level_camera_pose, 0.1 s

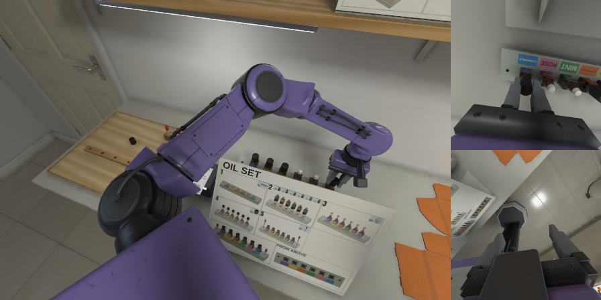R 376 297 -143, 0 100 0, 60 0 -80, 94. L 370 568 342, 0 100 0, -91 0 41, 24. Base. Head 53 50. Camera 1539, 0 76 64, 100 0 0
R594574214500600500560500420094 L593642335500600500409500541024 B500500500 E500500

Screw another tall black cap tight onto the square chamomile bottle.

L593643336500600500401500487014
